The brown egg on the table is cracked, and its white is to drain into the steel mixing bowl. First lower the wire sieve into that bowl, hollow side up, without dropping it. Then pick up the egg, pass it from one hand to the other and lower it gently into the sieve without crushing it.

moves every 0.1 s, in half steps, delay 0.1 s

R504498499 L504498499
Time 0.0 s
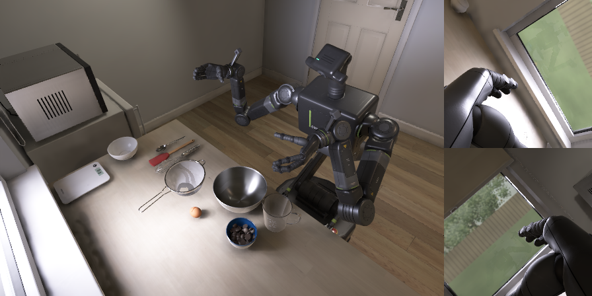C541 R476632521485492401407467516096t515488623i521606624m504606625r487607622l472604602e517722573 L534646414401501516515477596096t515512623i521394624m504394625r487393622l472396602e606706395

Rt507504501i500503499m500501500
Rt537527501i501509496m500509499r500504499
Rt557557487i503525486m500522495r499513495l497504497
Rt549581466i505530479m500538483r497528485l494509493
Rt509586453i504527478m500535479r496530480l490516486
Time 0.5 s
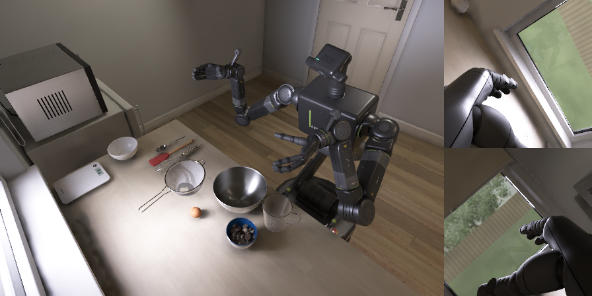C541 R476632521485492401407467516081t565527619i523622616m504623622r487616618l470606602e517722573 L534646414401501516515477596096t515512623i521394624m504394625r487393622l472396602e606706395

Rt486560464l491516485
Rt480531480i501505494r498509492l495507493
Rt490509495l498503497
Ri499483509m501489508r500496504l499502497
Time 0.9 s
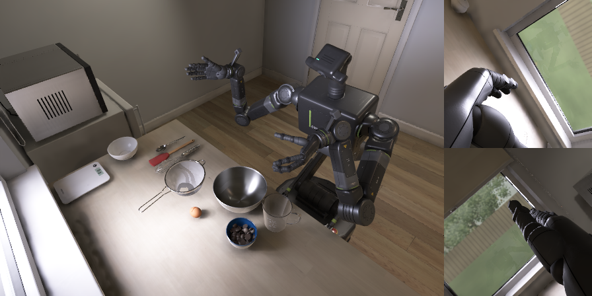C541 R476632521485492401407467516030t563600576i526639603m504652604r483642601l462619590e517722573 L534646414401501516515477596096t515512623i521394624m504394625r487393622l472396602e606706395

Rt502497502i498460509m501464516r502476513l501492505
Rt503496504i498449501m501444510r503453512l504471510
Rt504495504i499463492m500450498r503450503l506456503
Rm500471493r502465494l505464495
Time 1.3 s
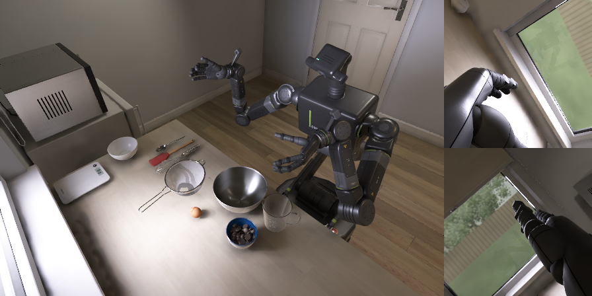C541 R476632521485492401407467516000t562598578i524590611m505603618r486605614l465598600e517722573 L534646414401501516515477596096t515512623i521394624m504394625r487393622l472396602e606706395

Ri499495496m500489495
Rm500496498r500493496
Ri500498499m500496498r500495497l501496497
R499496496502500500500i500494496m500493495r500492494l501493494 L502498498498500500500
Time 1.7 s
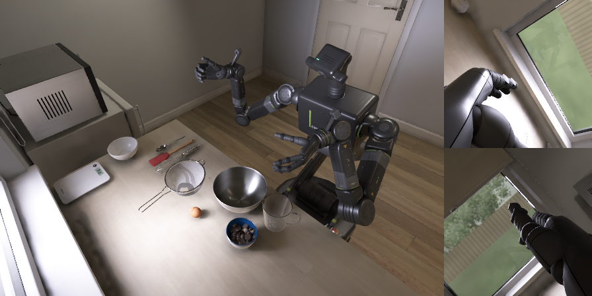C541 R476632521485492401407467516000t564596580i523581605m505585611r487580607l468571593e517722573 L534646414401501516515477596096t515512623i521394624m504394625r487393622l472396602e606706395

R496496489505498497500i500494496m500493495r500493495 L502498491496500499500
R488494474511494492500t498501500i500495497m500494497r500495496l500496497 L502498479493500497500
R479492457516490489500t500499500i500499501m500499502r500499501l500499501 L499498465489502498500
R470492443521488485500 L497498454483502497500
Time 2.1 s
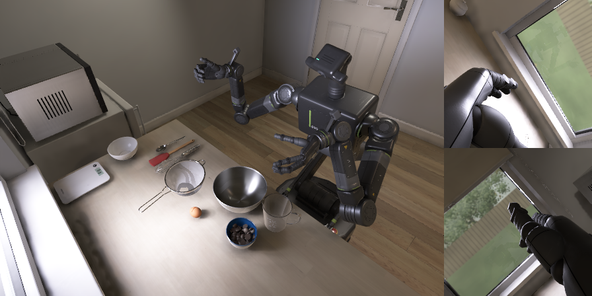C541 R474631518487497401406469513000t564596580i523574601m505577606r487572601l469564587e516718575 L534646412401502516515480597096t515512623i521394624m504394625r487393622l472396602e608706394

R464492434527486482500 L497498447481502496500
R463490430529484480500t501500500 L499498443478502494500
R463490428529484480500 L499498443478502494500e549494478
R466490435525488483500 L498498451481502496500e541492481
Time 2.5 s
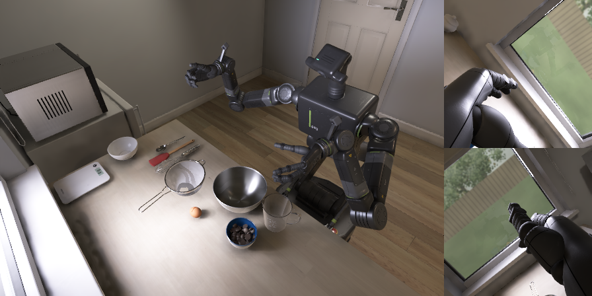C541 R467631505499515401402480498000t564595580i523574602m505578609r487572603l469564589e509700584 L532646402402508517517493598096t515512623i521394624m504394625r487393622l472396602e617706390

R472494455518492486500e490402522 L499498464487500497500
R479496468512494489500e484446491 L500498471489500498500
R479496470512494489500e469478459 L499498474489500498500
R477494460516494489500e454492426 L499500467487502498500
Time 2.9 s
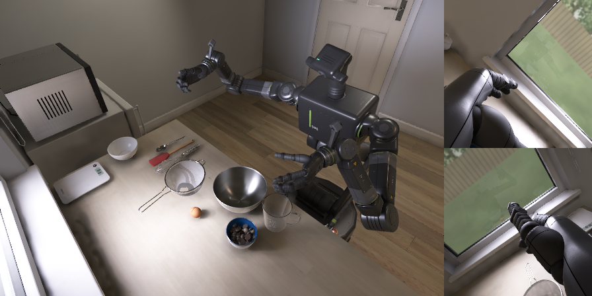C541 R460631494509529405401493488000t564596580i523574602m505578609r487572603l469564589e506679588 L531646393402512517517504598096t515512623i521394624m504394625r487393622l472396602e624705386

R469496441521490485500e444482397 L497500456485502495500
R467500427526492488500 L497498445481502496500
R467510427529496492500 L499498443478502494500
R470522433530504498500 L499498445478502494500
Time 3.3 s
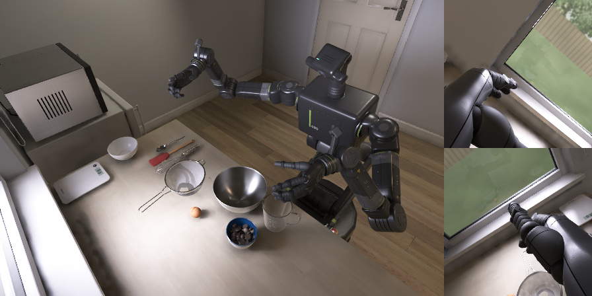C541 R453632483518542411402505482000t564596580i523574602m505578609r487572603l469564589e495675570 L529646384403517517519514597096t515512623i521394624m504394625r487393622l472396602e629703384

R471534437529512504500 L497496447479502496500
R469544437531516510500 L495498446479502496500
R468548435531518512500 L495498444478502494500
R470550435531518514500 L497498444478502494500
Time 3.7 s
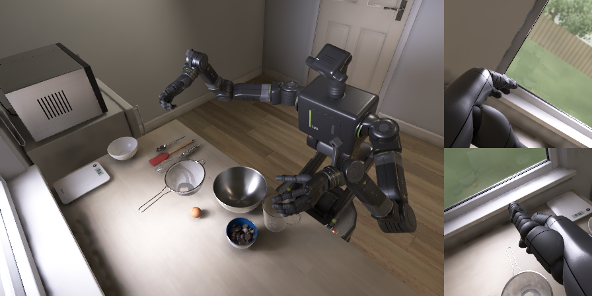C541 R446640470513561422401507490000t564596580i523574602m505578609r487572603l469564589e491670554 L528647372404523515522529593096t515512623i521394624m504394625r487393622l472396602e634700382

R471552437531518514500 L497498445479500496500
R469552437531520514500 L497498445479500496500
R469552437531520514500 L497498447480502494500
R470554435531518514500 L497498445480502494500
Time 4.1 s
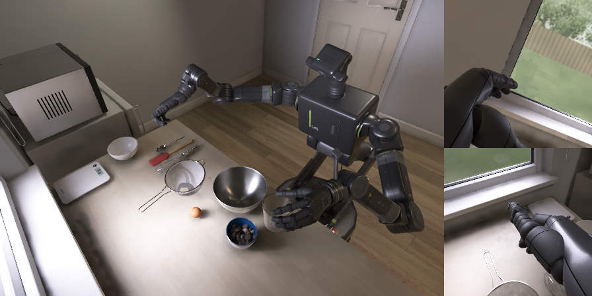C541 R438652457497578437400499504000t564596580i523574602m505578609r487572603l469564589e490667541 L526647360405529512524543587096t515512623i521394624m504394625r487393622l472396602e637697380

R470554435529518514500 L495498446478502494500
R468554435529518514500 L495498446478502494500e506470491
R469554437529518512500 L495496448479502496500e504468491
R472548442527516511500 L497496454481500496500
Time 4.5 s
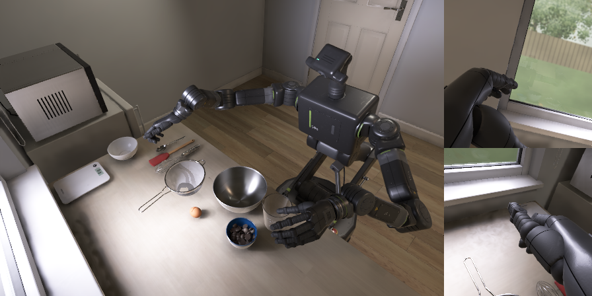C541 R430665443482589458402488515000t564596580i523574602m505578609r487572603l469564589e491664523 L525648348407535509528554579096t515512623i521394624m504394625r487393622l472396602e639690378

R478540453522514510500e534474415 L498498462485500497500
R483530467518512509500e535476432 L498498472487500498500
R488518480511508506500e528482449 L500498482491500498500
R494508489505504503500e520490467 L500494492
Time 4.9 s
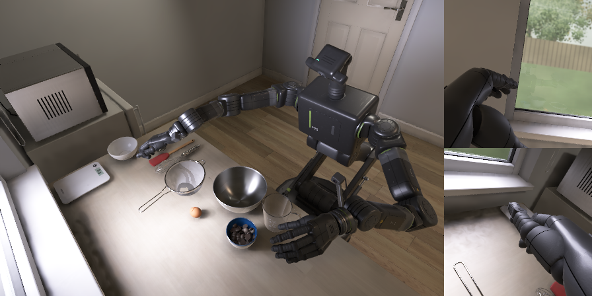C541 R424674433473594477405478522000t564596580i523574602m505578609r487572603l469564589e498659506 L524648339408538505530563572096t515512623i521394624m504394625r487393622l472396602e639686377

R498502498 L500496500
hold
hold
hold
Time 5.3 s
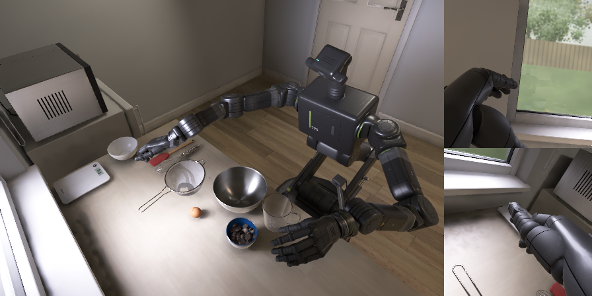C541 R423675432471594480406476524000t564596580i523574602m505578609r487572603l469564589e500658502 L524648337408539505530564571096t515512623i521394624m504394625r487393622l472396602e639685377

hold
hold
R503498505 L501496506
R504496507
L501496506
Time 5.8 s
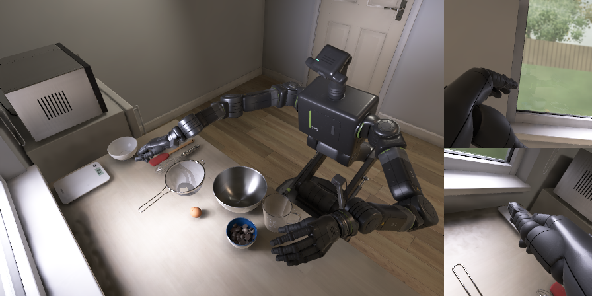C541 R423676432471594480406476523000t564596580i523574602m505578609r487572603l469564589e500658502 L524648338408538505530564571096t515512623i521394624m504394625r487393622l472396602e639685377

hold
hold
R502498502
Re504490497
Re504480501
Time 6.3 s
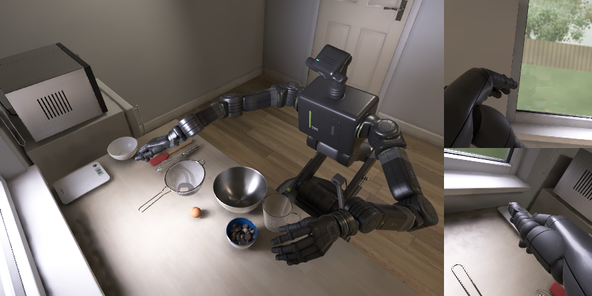C541 R423675432471594480406476523000t564596580i523574602m505578609r487572603l469564589e499658503 L524648338408538505530564571096t515512623i521394624m504394625r487393622l472396602e639685377

Re504474501
Re506474501
Re508474498
Re509472496
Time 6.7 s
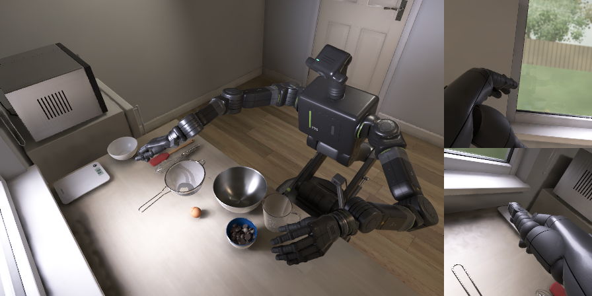C541 R423676432471594480406476524000t564596580i523574602m505578609r487572603l469564589e500651504 L524647338408538505530564571096t515512623i521394624m504394625r487393622l472396602e639685377

Re509476496
Re509480494
Re511480492
Re513478491
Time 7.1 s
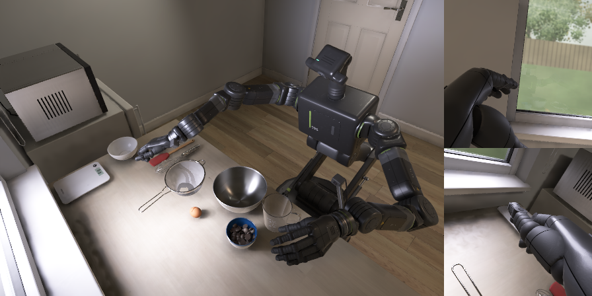C541 R423676432471594480406476523000t564596580i523574602m505578609r487572603l469564589e502646504 L524648338408539505530564571096t515512623i521394624m504394625r487393622l472396602e639685377

Re516474490
hold
hold
R501500504
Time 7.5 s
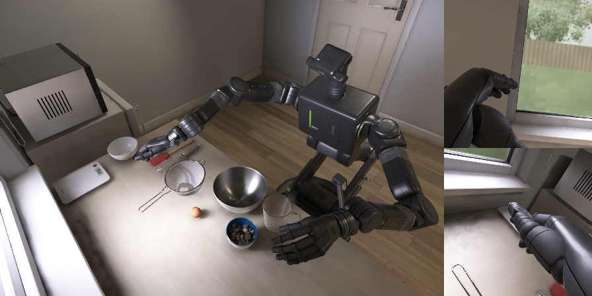C541 R423675432471594480406476523000t564596580i523574602m505578609r487572603l469564589e503642504 L524647338408538505530564571096t515512623i521394624m504394625r487393622l472396602e639685377

hold
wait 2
R501502504 L500500502
R500516502e496514493 L498514500e485526499
R498536500502500500500e487532497 L496534499e477558497
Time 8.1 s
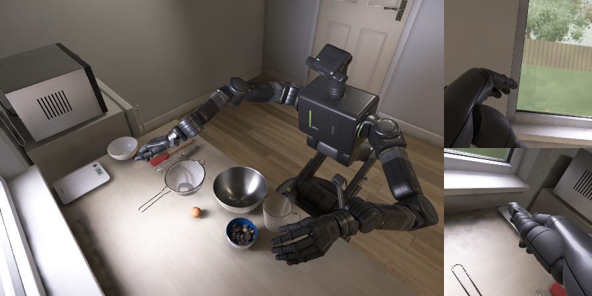C541 R423676432471594480406476523000t564596580i523574602m505578609r487572603l469564589e503642504 L524648338408538505530564571096t515512623i521394624m504394625r487393622l472396602e639685377

R498552498e478550501 L494554499502500498500e472580493
R498558498e473554506 L496556499e476584493
R498556502500500500500e471554510 L498554502e478582492
R501546504e473552508 L501546504e480574490
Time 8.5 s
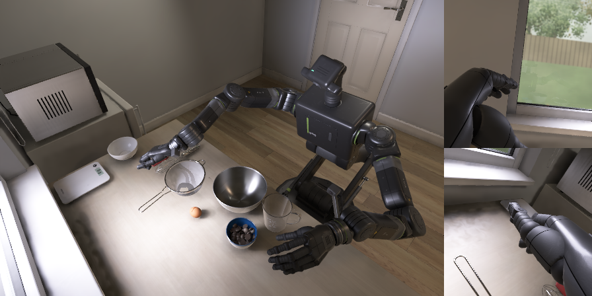C541 R422689431472594481406476523000t564596580i523574602m505578609r487572603l469564589e497653506 L522660337408540505531563572096t515512623i521394624m504394625r487393622l472396602e634704376

R501542504500500498500e475550505 L501540504500500500500e480570490
R503540504e476550505 L501538504e479566488
R503538504e476552503 L500536502e479566488
R501536504e476554505 L502536502e479566486
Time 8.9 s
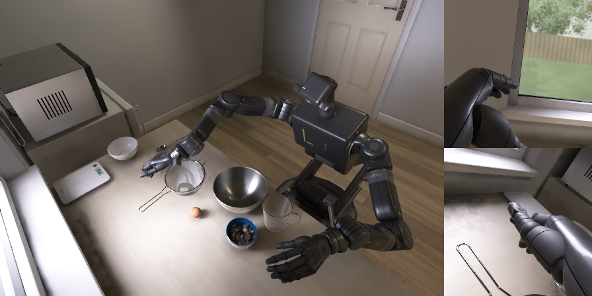C541 R422697431472594481405477523000t564596580i523574602m505578609r487572603l469564589e493660508 L522669337408540505531563572096t515512623i521394624m504394625r487393622l472396602e632715374

R503536504e474556503 L503534504e477568486
R503534504e475558505 L503532505e475568487
R503522504498500502500e476554505 L504522507498500502500e472562485
R502498502500500500500e499502494 L502498500500500500500
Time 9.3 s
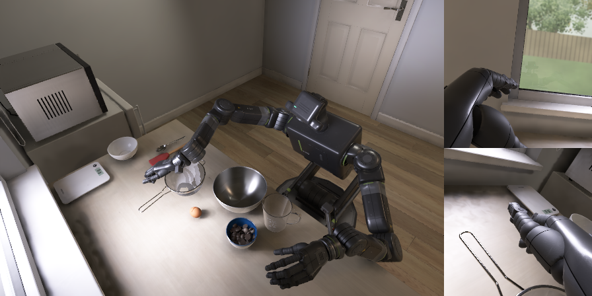C541 R422706432473594481405477523000t564596580i523574602m505578609r487572603l469564589e488671510 L523677337408540505531563572096t515512623i521394624m504394625r487393622l472396602e628729371

R493550493e497522476 L502496500
hold
L498504498
L505490503
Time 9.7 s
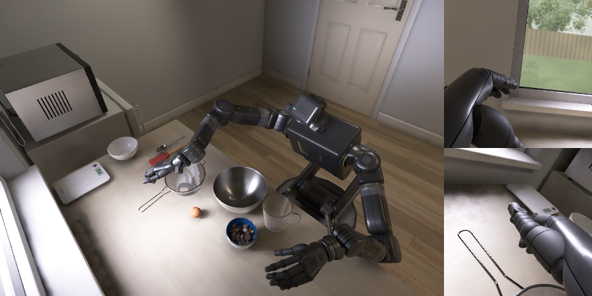C541 R422706432472594481405477523000t564596580i523574602m505578609r487572603l469564589e488672510 L523678337409540505531562572096t515512623i521394624m504394625r487393622l472396602e627730371

L502498502500500500500
L504502507
L509502513
L513498514
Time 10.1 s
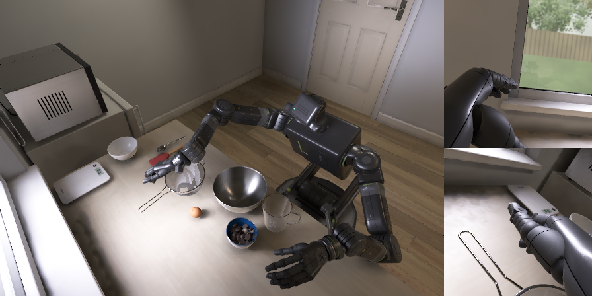C541 R422706432473594481405477523000t564596580i523574602m505578609r487572603l469564589e488672510 L523678338409540505531562572096t515512623i521394624m504394625r487393622l472396602e628730371

R503496504 L512496510
hold
hold
hold
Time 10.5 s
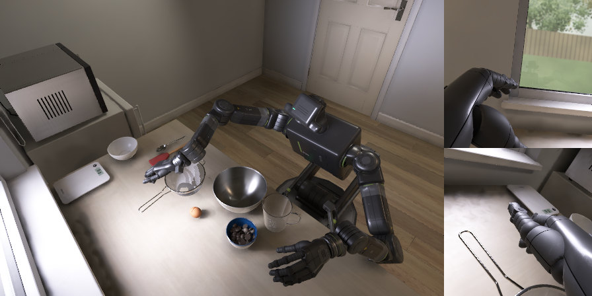C541 R422705432473594481405477523000t564596580i523574602m505578609r487572603l469564589e488671510 L525678339409540505531562572096t515512623i521394624m504394625r487393622l472396602e629730371

R500500502 L500498502
Le509490496
Le529472490
R502498502 L502496502e540458486
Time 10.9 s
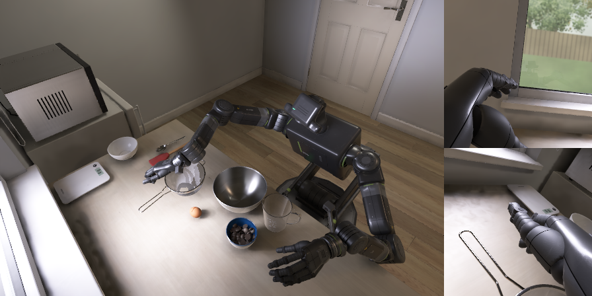C541 R422706432473594481405477523000t564596580i523574602m505578609r487572603l469564589e488671510 L525678339409540505531562572096t515512623i521394624m504394625r487393622l472396602e630729371

Le540454488
Le537454490
Le531456492
Le527458492
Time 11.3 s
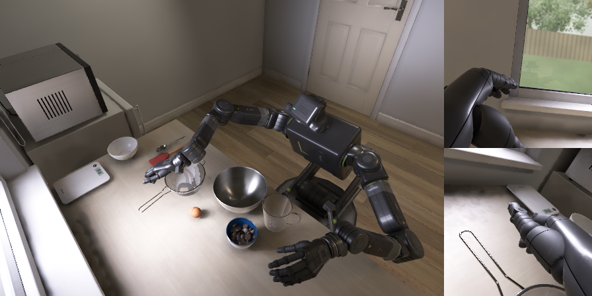C541 R423706432472594481405477523000t564596580i523574602m505578609r487572603l469564589e488671510 L525678339409540505531562572096t515512623i521394624m504394625r487393622l472396602e639720368

Le524458495
L501496504e520460498
Le512472500
hold
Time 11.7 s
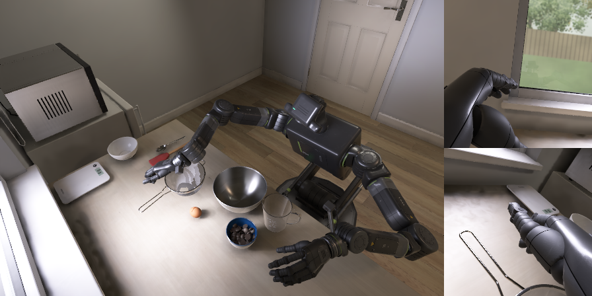C541 R423705432472594481405477523000t564596580i523574602m505578609r487572603l469564589e488671510 L525678339409540505531562572096t515512623i521394624m504394625r487393622l472396602e645711367

hold
R489502494
R473506487500500502500
R452516473
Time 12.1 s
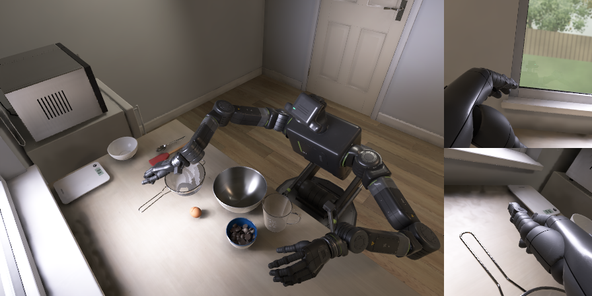C541 R421706430472594481405477523000t564596580i523574602m505578609r487572603l469564589e488672509 L525678339409540505531562572096t515512623i521394624m504394625r487393622l472396602e646710367

R437524464499498504500 L500498502
R443536463
R457546470499500504500
R475554477
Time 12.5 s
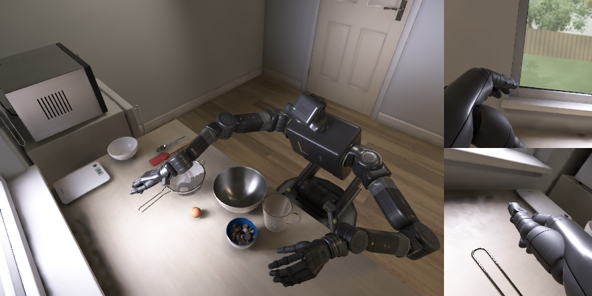C541 R408714422471594481406475522000t564596580i523574602m505578609r487572603l469564589e492682492 L525678339409540505531562572096t515512623i521394624m504394625r487393622l472396602e646710367

R488560482
R499556486
R508548488
R510534490
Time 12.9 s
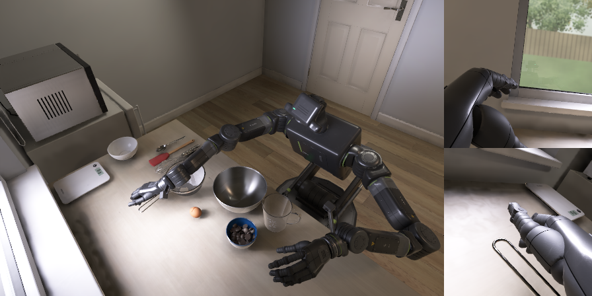C541 R406725419470594481406475522000t564596580i523574602m505578609r487572603l469564589e494689486 L525678339409540505531562572096t515512623i521394624m504394625r487393622l472396602e646710367

R511524494
R510514498
R508508500
R505502503
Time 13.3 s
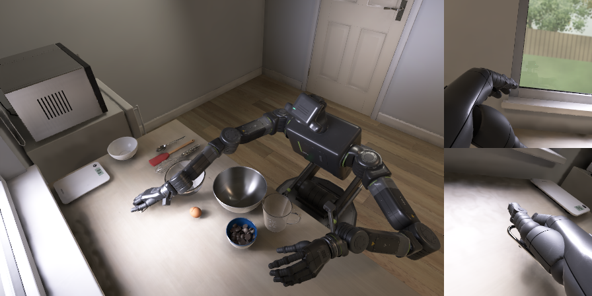C541 R407730416470593481406474522000t564596580i523574602m505578609r487572603l469564589e495692484 L525678339409540505531562572096t515512623i521394624m504394625r487393622l472396602e646710367

hold
hold
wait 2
R506498507
hold
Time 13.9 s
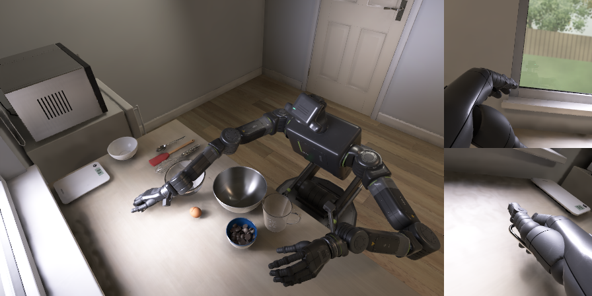C541 R408730416470593481406474522000t564596580i523574602m505578609r487572603l469564589e495692484 L525678339409540505531562572096t515512623i521394624m504394625r487393622l472396602e646710367

R504496507
hold
hold
hold
Ri499489492m500488491r501488491l501491492
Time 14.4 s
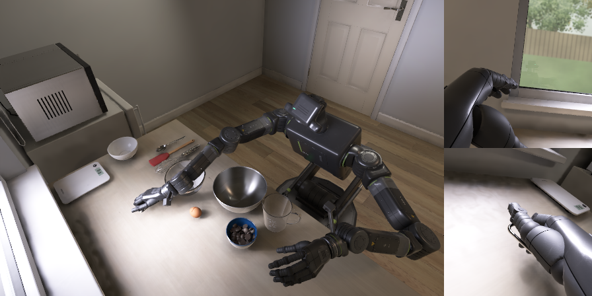C541 R408730416470593481406474522000t564596580i523574602m505578609r487572603l469564589e494691485 L525678339409540505531562572096t515512623i521394624m504394625r487393622l472396602e646710367

hold
Ri500490491m500489490r501489490l501492492
Ri500492490m500491489r500492489l501494491
Ri500493490m500492489r500493489l500495491
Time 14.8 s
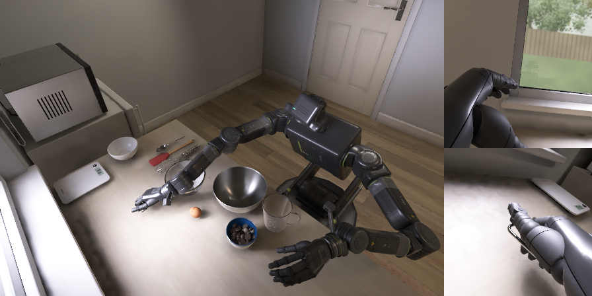C541 R408730416470593481406474522000t564596580i522562593m505564598r488559592l470554580e494691485 L525678339409540505531562572096t515512623i521394624m504394625r487393622l472396602e646710367

Ri500494490m500493489r500494489l500496491
Ri500494490m500493488r500493489l500496491
Ri500494489m500493488r500494488l500496491
Ri500494489m500493488r500494488l500496491
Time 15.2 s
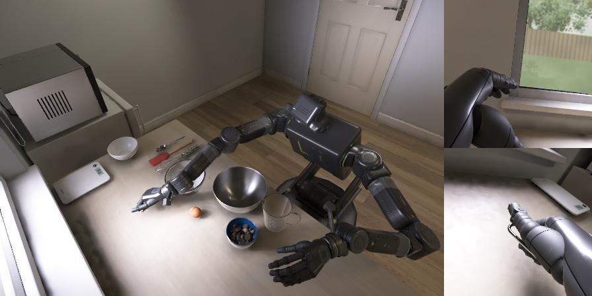C541 R408730416470593481406474522000t564596580i522554578m505554582r488550577l471548567e494692485 L525678339409540505531562572096t515512623i521394624m504394625r487393622l472396602e646710367

Ri500498497m500498497r500499498l500499498
Rt499500500r500501500
Rt497501500i500500499m500500499r500500499l501500500
Rt496502499i500500499m500500498r500500499l500500499
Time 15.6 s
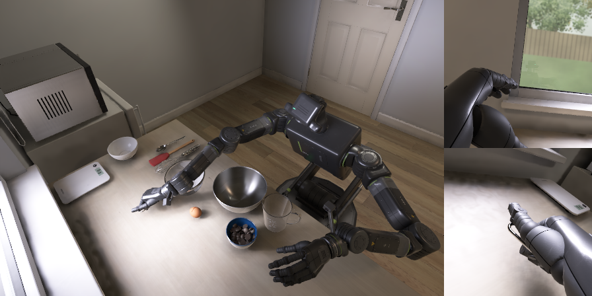C541 R408730416470593481406474522000t563596580i522550573m505550576r488547570l471546563e494692485 L525678339409540505531562572096t515512623i521394624m504394625r487393622l472396602e646710367

Rt495503499i500500498r500500499
Rt494503499m500500499r500500499
Rt495502499i500500498m500500498l500500499
hold
Rt498500500r500500499
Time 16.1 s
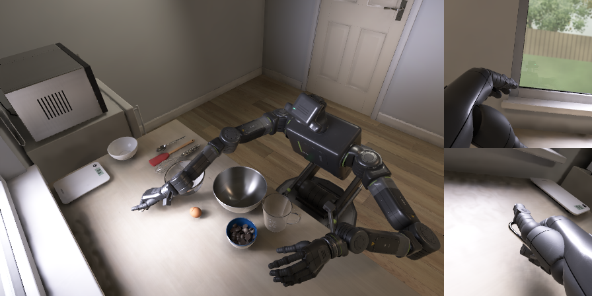C541 R408730416470593481406474522000t557599578i522550571m505550573r488547568l471546561e494692485 L525678339409540505531562572096t515512623i521394624m504394625r487393622l472396602e646710367

Rt499500500i500500498m500500498
Rr500500499
Rr500500499l500500499 Li501500500r500508501l500501501
Rt499500500i501500499m500500498r500500499 Li502500500m501500500r500538496l502520507
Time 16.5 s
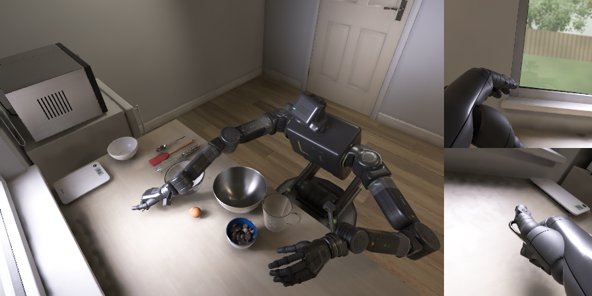C541 R408730416470594481406474522000t555600578i522550569m505550571r488547567l471546561e494691485 L525678339409540505531562572096t515512623i521394624m504394625r487393622l472396602e646710367

Rr500500499 Li502500500m502500500r502563471l505552498
Ri500500499r500500499 Lr502552450l507562471
Rm500500498r500500499 Lr502525452l505540452
Ri500500498r500500499 Lr501504474l502512464
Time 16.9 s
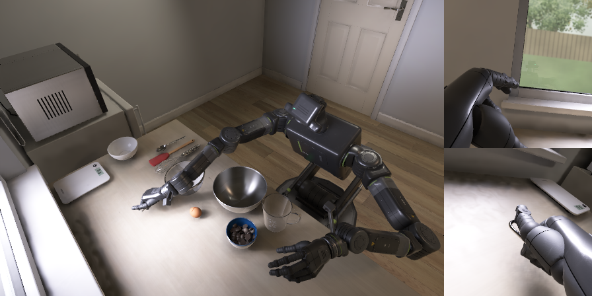C541 R408730416470594481406474522000t554600578i523550568m505550569r488547566l471546560e494692485 L525678339409540505531562572096t515512623i523394624m506394625r489456593l477449599e646710367

Rr500500499 Ll500499483
Rm500500498r500500499
Rr500500499 Lr500500499
R503496505r500500499l500500499 Ll500500499
